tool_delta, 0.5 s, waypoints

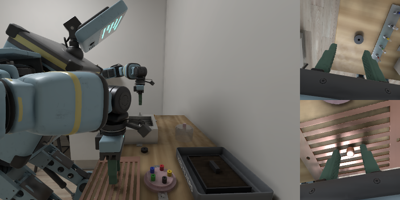R -93 270 355, 0 100 0, 6 0 -100, 40. L -63 191 967, 1 100 0, 5 0 -100, 52. Base. Camera 1093, 0 18 98, 100 -2 0

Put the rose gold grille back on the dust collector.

R500500506500500500460 L500500500 B500500500
